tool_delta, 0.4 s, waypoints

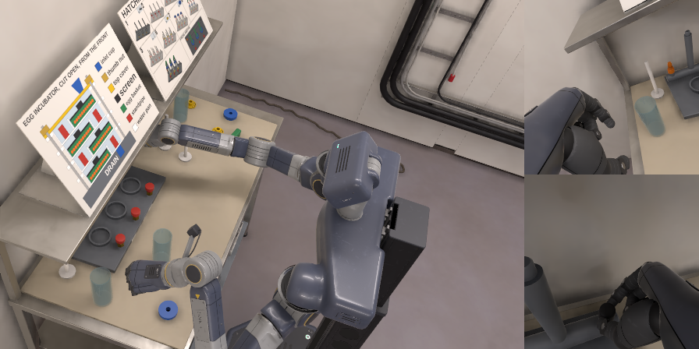R -242 1411 1240, -39 87 -29, -60 0 80, 4, tips 17 35 124, 15 63 125, 7 44 68, -10 41 61, -21 40 55. L -89 1228 680, -12 97 20, 99 13 -4, 25, tips 15 -19 125, 15 -75 125, 6 -43 74, -10 -40 66, -21 -39 59. Base. Camera 2344, 13 75 65, 99 -17 0

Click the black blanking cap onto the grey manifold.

R492499514500500496496t504539479i508463480m500500496r500501496l500500497 L500500500500500500501t501500499i500500500m500500500r500500500l501500500 B500500500
